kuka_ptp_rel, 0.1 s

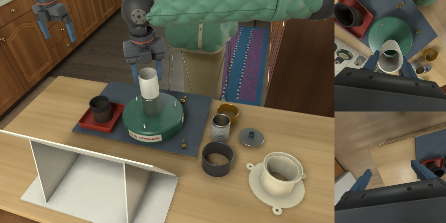R joints 124 66 -105 114 -71 99 -133, 652 -388 224, 0 0 -100, 0 100 0, 110. L joints 111 29 -96 94 -72 92 -86, 787 35 203, 0 0 -100, -50 87 0, 59. Torso joints 514. Camera 1367 336 663, -67 -29 -68, -34 94 -6

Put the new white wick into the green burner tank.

L: PTP_REL {A1 -0.08, A2 -0.01, A3 -0.03, A4 0.00, A5 -0.06, A6 -0.07, A7 0.00}
L: GRIP(56.6)
